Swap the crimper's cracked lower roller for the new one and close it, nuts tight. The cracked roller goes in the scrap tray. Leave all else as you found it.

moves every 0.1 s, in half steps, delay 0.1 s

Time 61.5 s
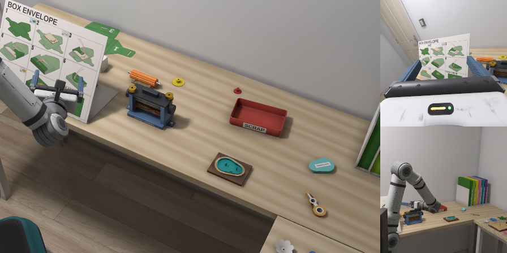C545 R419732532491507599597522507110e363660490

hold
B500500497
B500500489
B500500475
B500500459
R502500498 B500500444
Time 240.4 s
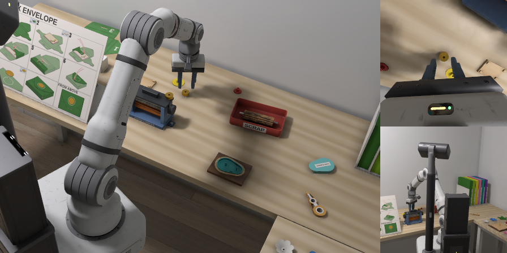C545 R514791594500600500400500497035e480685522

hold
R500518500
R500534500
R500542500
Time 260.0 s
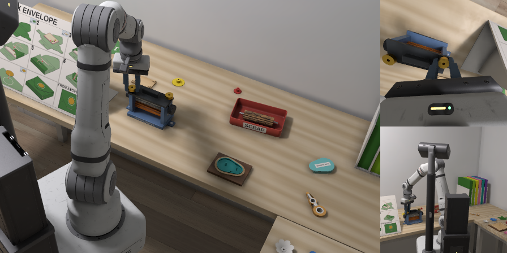C545 R469774568501600500402501519024e455663493

R500500500500612500500
R500500500500612500500
R500500500500612500500
R500500500500612500500
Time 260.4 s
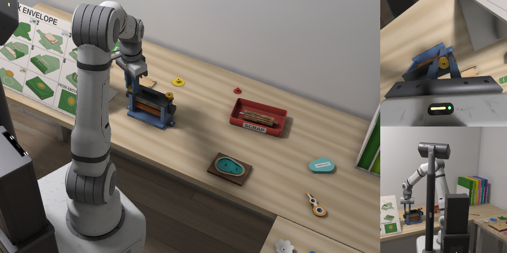C545 R468774568501600500445500583024e455663493

R502500500500604500500
R502498500500568500500
R502498500500528500500
hold
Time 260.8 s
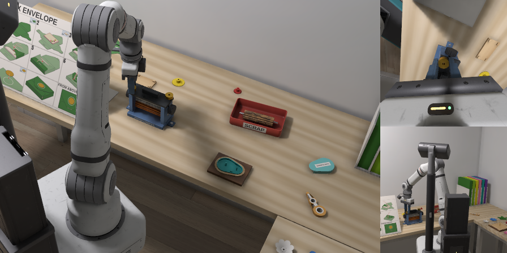C545 R468774568500600500509500600024e455663493

hold
R502498500500498500511
hold
hold
hold
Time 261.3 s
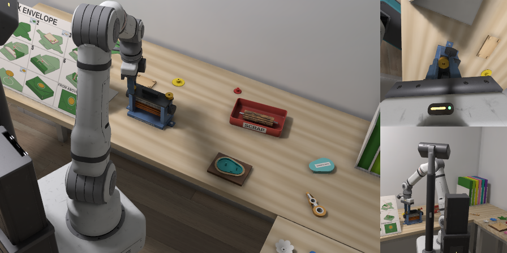C545 R468774568500600500512500599025e456663493

R500500500
hold
R500500500500492500500
R500500500500456500500
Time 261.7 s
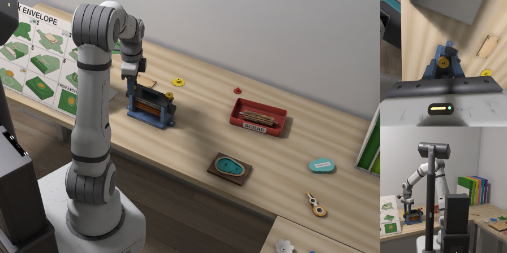C545 R469774568500600500511500599035e456663493

R498500500500416500500
R498500500500394500500
R500500500500388500500
R500500500500388500500
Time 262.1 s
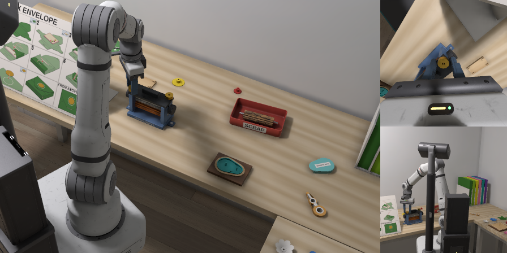C545 R468774568501600500454500589035e455663493

R500500500500388500500
R500500498500388500500
R500498498500388500500
R500498500500388500500
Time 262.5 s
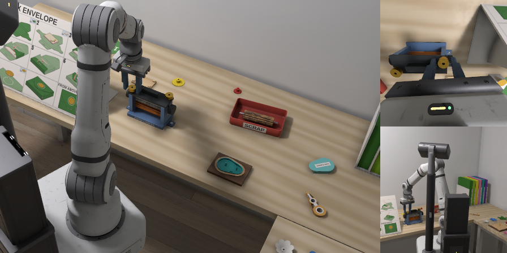C545 R469774568501600500404500529035e455663493

R500500500500388500500
R500500500500388500500
R500500500500388500500
R500500500500388500500
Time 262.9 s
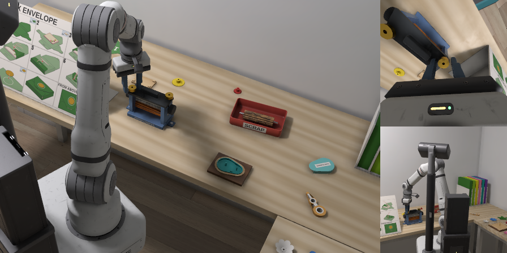C545 R469774568500600500413500451035e455663493

R500500500500388500500
R500500500500388500500
R500498500500388500500
R500500500500388500500
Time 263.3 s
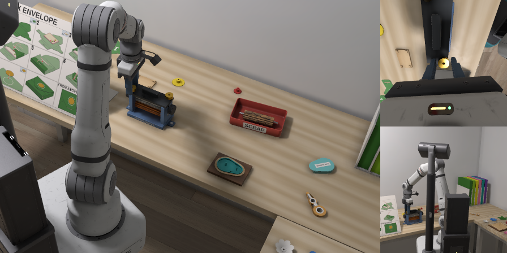C545 R469774568500600500474500403035e456663493

R500500500500388500500
R500500500500388500500
R500500500500388500500
R500500500502390500500
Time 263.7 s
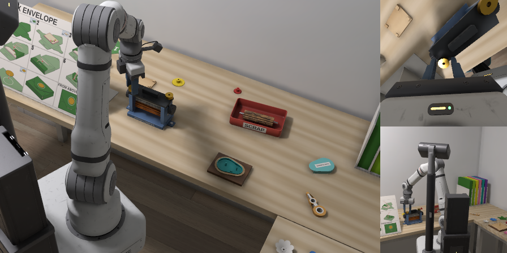C545 R469774568500600500551500414035e456663493

R500500500502396500500
R500498500500432500500
hold
R500500500500496500500
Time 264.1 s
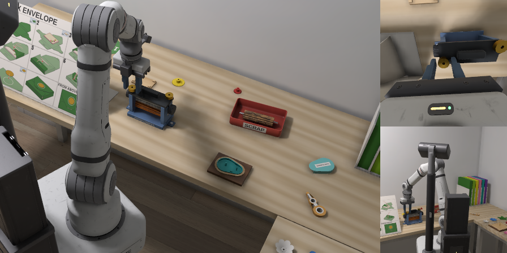C545 R469774568500600500591500458035e455663493

hold
R500500498500500500478
hold
hold
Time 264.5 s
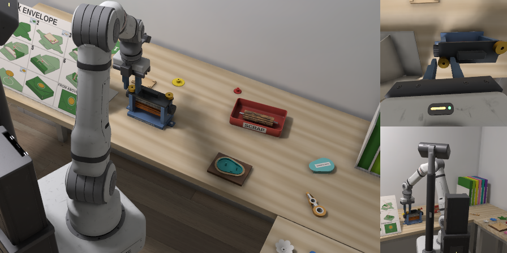C545 R469774568500600500591500458027e455663493

hold
R500498500500508500500
R500498500500544500500
R500500500500586500500
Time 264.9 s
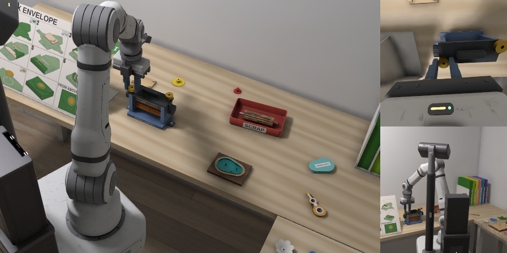C545 R469774568500600500589500454026e455663493

R500500500500608500500
R500500500500612500500
R502500500500612500500
R502500500500612500500
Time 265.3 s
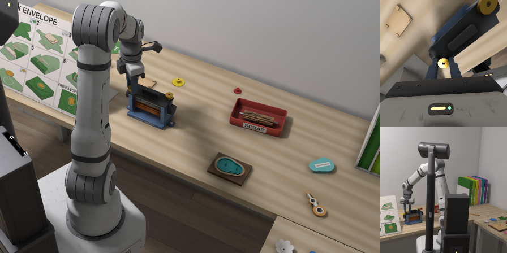C545 R469774568500600500533500406026e455663493

R502500500500612500500
R502500500500612500500
R502500500500612500500
R502500500500612500500
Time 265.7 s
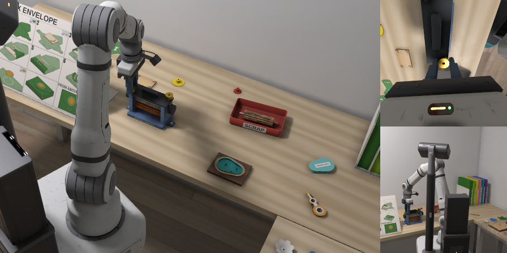C545 R469774568500600500455500410026e456663493

R502500500500612500500
R502500500500612500500
R502500500500612500500
R502500500500612500500
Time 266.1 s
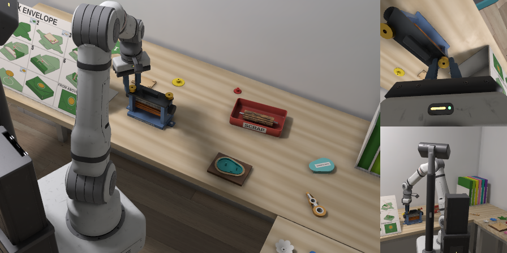C545 R469774568500600500405500469026e456663493

R500500500500612500500
R500500500500612500500
R500500500500612500500
R500500500500612500500
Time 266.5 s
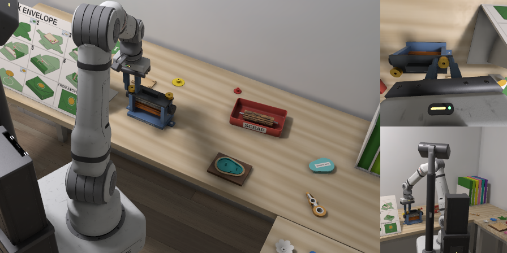C545 R469774568500600500412500547026e456663493

R500500500500612500500
R500500500500612500500
R500500500500612500500
R500500500500604500500
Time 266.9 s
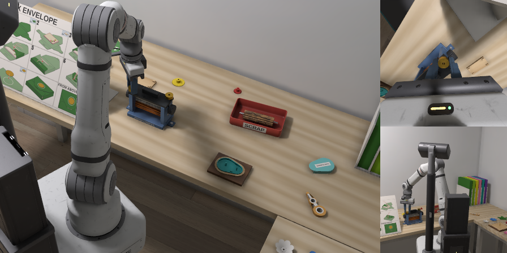C545 R469774568500600500472500596026e456663493

R500500500500568500500
hold
hold
R500500500500500500500
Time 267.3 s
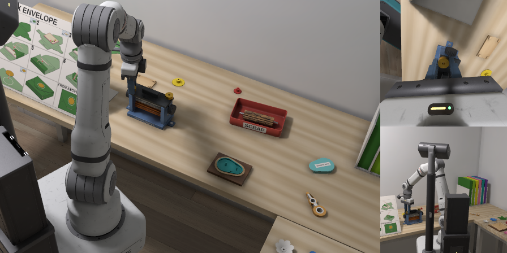C545 R469774568500600500512500599026e456663493

hold
R500500500500500500510
R500500500500500500509
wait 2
R500500500500492500500
R500500500500456500500
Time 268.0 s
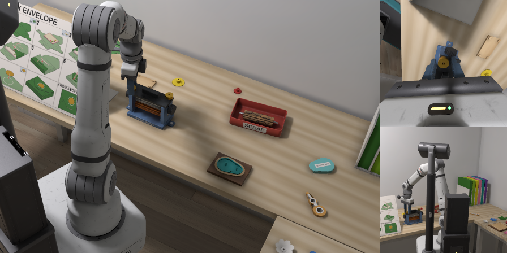C545 R469774568500600500512500599035e456663493

R500500500500416500500
R500500500500394500500
R500498500500388500500
R500498500500388500500
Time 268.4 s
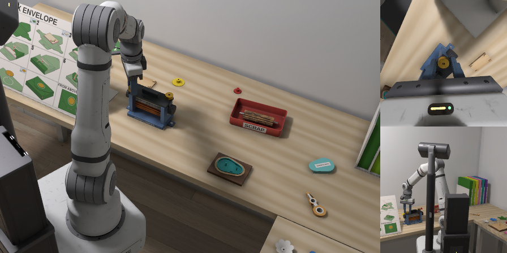C545 R469774568500600500463500593035e456663493

R500500500500388500500
R500500498500388500500
R500500498500388500500
R500500500500388500500
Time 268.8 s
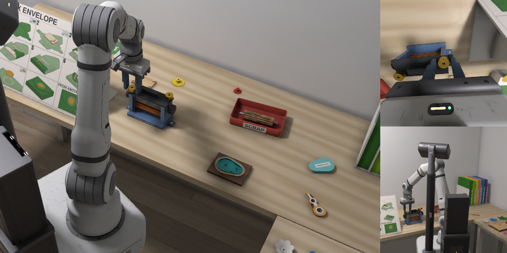C545 R469774568500600500408500538035e456663493

R500500500500388500500
R500500500500388500500
R500498500500388500500
R500500500500388500500
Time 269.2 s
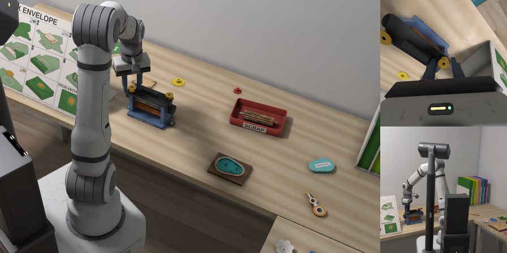C545 R469774568500600500408500460035e456663493

R500500500500388500500
R500500500500388500500
R500498500502388500500
R500500500502388500500
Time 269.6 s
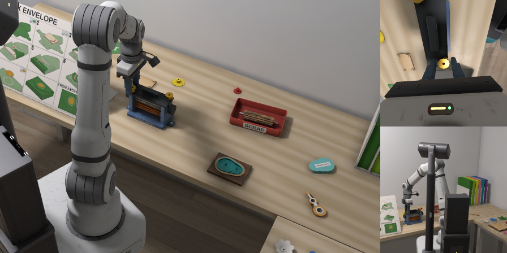C545 R469774568500600500464500407035e456663493

R500500498500388500500
R500500500500388500500
R500500500500388500500
R500500500500388500500
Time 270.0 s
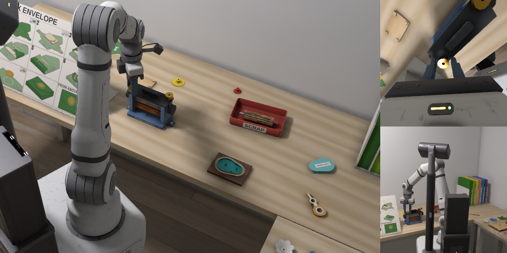C545 R469774568500600500542500409035e456663493

R500500500500396500500
R500500500500432500500
hold
hold
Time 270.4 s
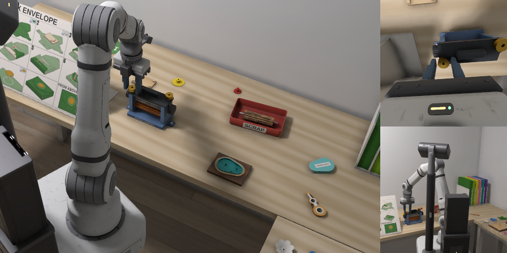C545 R469774568500600500590500456035e456663493

hold
R500498500500500500478
hold
hold
R500500500
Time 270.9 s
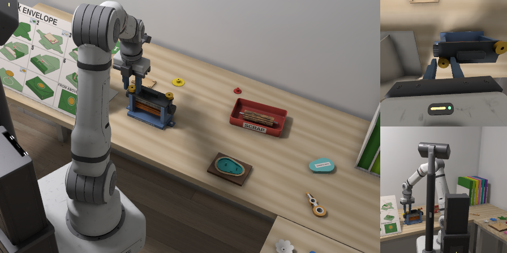C545 R469774568500600500591500458028e456663493

hold
hold
R500500500500524500500
R500500500500566500500
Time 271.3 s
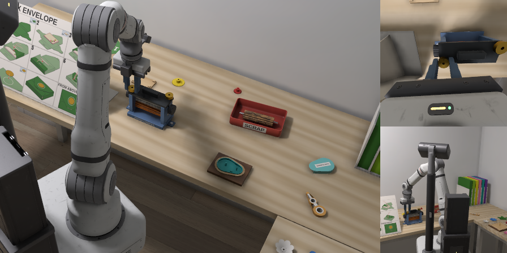C545 R469774568500600500590500457025e456663493

R500500500500600500500
R500500500500610500500
R500500500500612500500
R500500500500612500500
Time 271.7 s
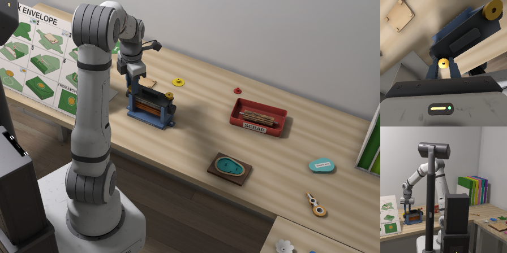C545 R469774568500600500543500410024e456663493

R500500500500612500500
R500500500500612500500
R500500500500612500500
R500500500500612500500
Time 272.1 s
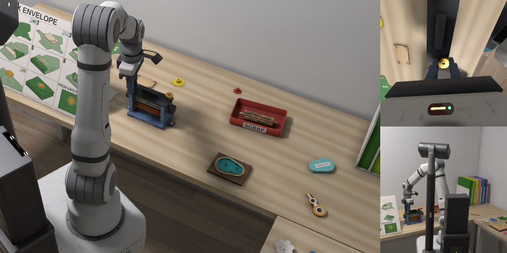C545 R469774568500600500465500406024e456663493

R500500500500612500500
R500500500500612500500
R500500500500612500500
R500500500500612500500
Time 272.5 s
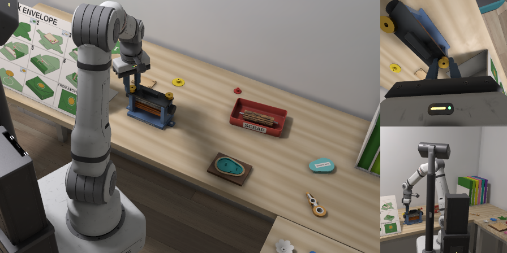C545 R469774568500600500408500460024e456663493

R500500500500612500500
R500500500500612500500
R500500500500612500500
R500500500500612500500
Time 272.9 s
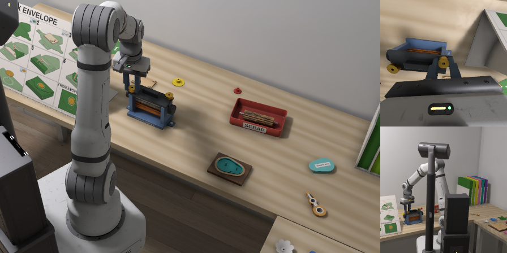C545 R469774568501600500407500538024e455663493

R500500500500612502500
R500500500500612502500
R500500500500612500500
R500500500500612500500
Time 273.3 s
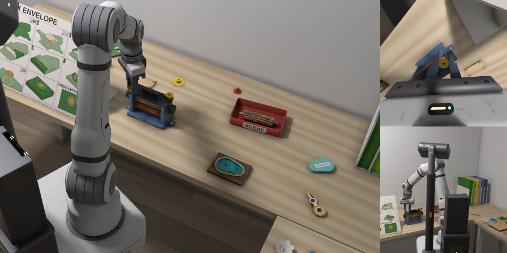C545 R469774568501600500462500593024e455663493

R500498500500588500500
R500498500500546500500
hold
hold
